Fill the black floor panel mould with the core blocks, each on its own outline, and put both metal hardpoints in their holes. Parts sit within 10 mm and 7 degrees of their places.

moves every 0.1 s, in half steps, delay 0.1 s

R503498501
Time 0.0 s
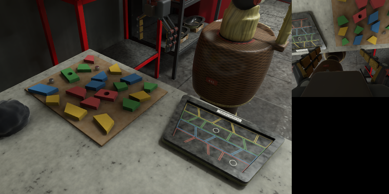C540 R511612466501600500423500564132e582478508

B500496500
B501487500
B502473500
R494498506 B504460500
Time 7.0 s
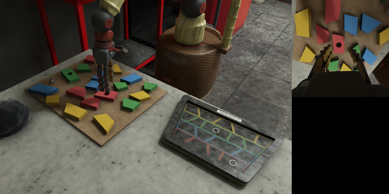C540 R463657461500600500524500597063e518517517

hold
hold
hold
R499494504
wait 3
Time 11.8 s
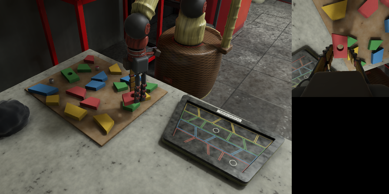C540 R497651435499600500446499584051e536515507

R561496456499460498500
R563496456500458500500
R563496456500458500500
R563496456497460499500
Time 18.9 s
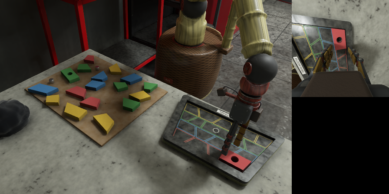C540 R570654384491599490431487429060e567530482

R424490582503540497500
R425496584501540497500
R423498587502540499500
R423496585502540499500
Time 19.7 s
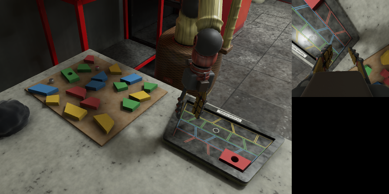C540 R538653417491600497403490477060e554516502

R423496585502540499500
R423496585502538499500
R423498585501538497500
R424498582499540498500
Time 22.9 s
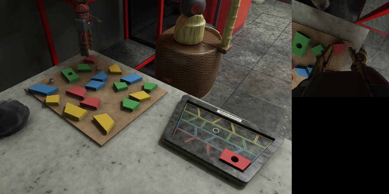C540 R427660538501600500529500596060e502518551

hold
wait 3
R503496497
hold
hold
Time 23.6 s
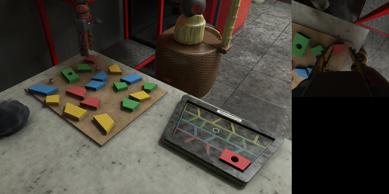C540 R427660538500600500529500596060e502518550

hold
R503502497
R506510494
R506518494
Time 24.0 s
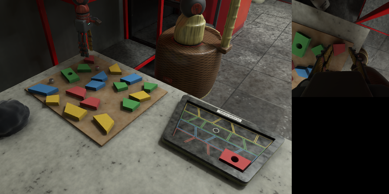C540 R427661537500600500529500596060e501519550

R504520494
R503522497
R504522499
R504516501
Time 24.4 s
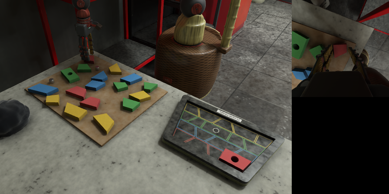C540 R427666536501600500529500596060e499521549

R503508501
R502502499
hold
hold
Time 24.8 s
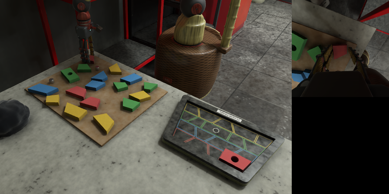C540 R427668536500600500529500596060e498522549

R503496501499500503485
hold
hold
hold
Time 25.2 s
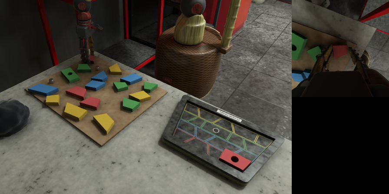C540 R427668536499600500529501596060e498522549

hold
hold
hold
hold
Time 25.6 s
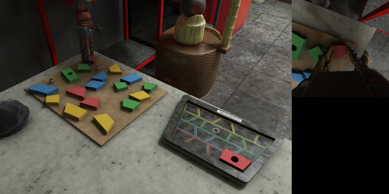C540 R427668536500600500529501596051e498522549

R502496499500500500492
hold
R502494499
R503486501
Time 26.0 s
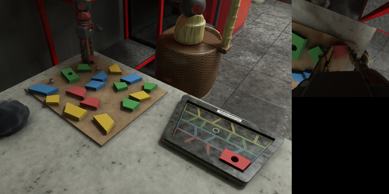C540 R427668536500600500529500596050e498522549

R504476501500500500504
R506456498
R510440492
R527432474500492500500
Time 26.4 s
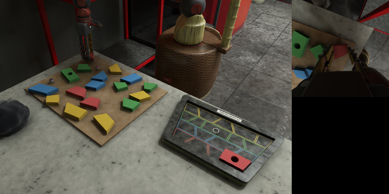C540 R428660536499600500529501596050e503518550

R547440453502482499500
R559456436502470499500
R566474427499464498500
R570490424499460498500
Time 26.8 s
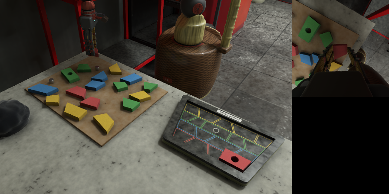C540 R439651524499600501510500599051e514511546

R570496424499460498500
R572498425499460498500
R570496426497460499500
R571498423497460499500
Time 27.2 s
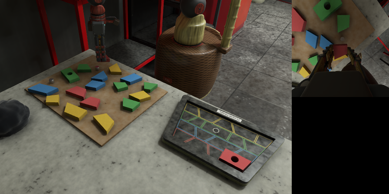C540 R453651508499600501482499598051e522509541

R570498424497462499500
R570500424499462498500
R570498424499460498500
R571498423499460498500
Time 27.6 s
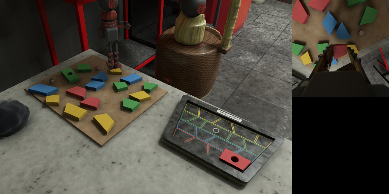C540 R467651492500600501456499590051e528508536

R572498425497460499500
R570498426497460499500
R570498424497460499500
R570498424499460498500
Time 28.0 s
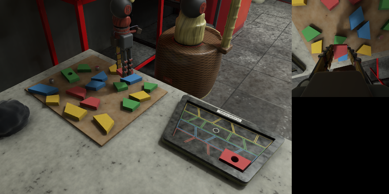C540 R481651476499600500432499573051e534508531

R568500425499460498500
R568498425497460499500
R568498425497460499500
R570498426497460499500
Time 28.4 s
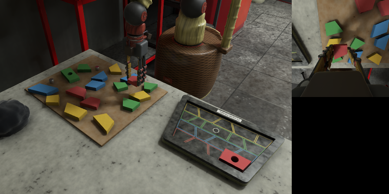C540 R496651461499600500414499551051e538509524

R568498427499460498500
R568498425499460498500
R568498425497460499500
R568498427497462499500
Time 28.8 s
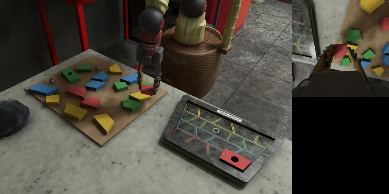C540 R510651445499600501403499525051e542511516

R568496425497462499500
R568498425499460498500
R568498427499460498500
R568498427497460499500
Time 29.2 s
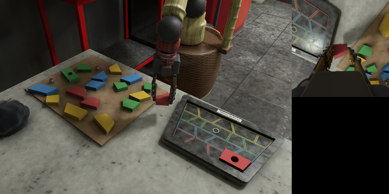C540 R524651429500600501400500497051e546514507

R568496425497460499500
R568496427500460500500
R568498427500462500500
R568498427497462499500
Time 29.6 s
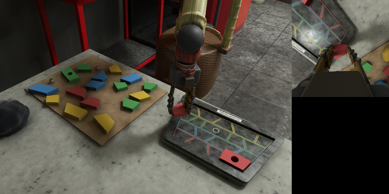C540 R538651413499600501405500469051e552519497

R566498427497460499500
R566500427497460499500
R566506427497462499500
R565510430497462499500
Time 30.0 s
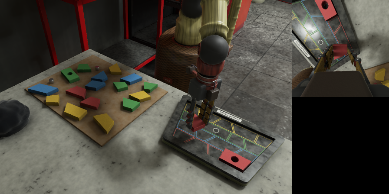C540 R552652397500600500417500444051e558526487

R561514436500462500500
R550516448498462501500
R538520462497466499500
R524514477497474499500
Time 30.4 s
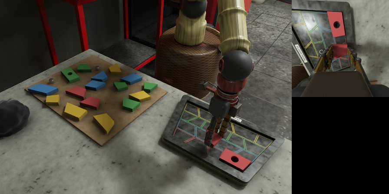C540 R563657386499600501435500424051e563535478

R513506487497484499500
R505502496500492500500
R502500499500496500500
hold
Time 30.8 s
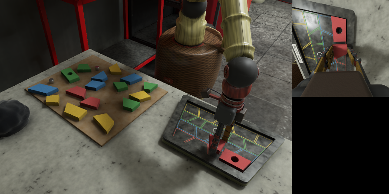C540 R565658383500600500442500419051e563537476

hold
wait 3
R499496504
R497496505
hold
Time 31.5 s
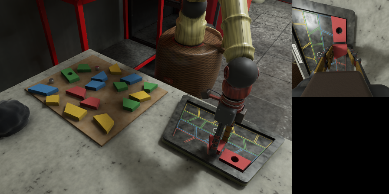C540 R565658384500600500442500419051e563537476

hold
hold
R501500502
R501506502500498500500
R501512502
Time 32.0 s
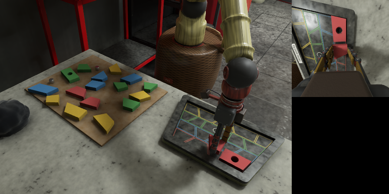C540 R565659384500600500442500419051e563537476

R501512502
R503510501
R505508503
R503508503
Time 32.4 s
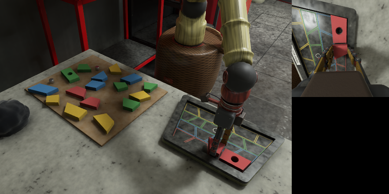C540 R565662383500600500442500418051e564539474

R501508502
R498508501
R498506501498500501500
R501504502494500502500
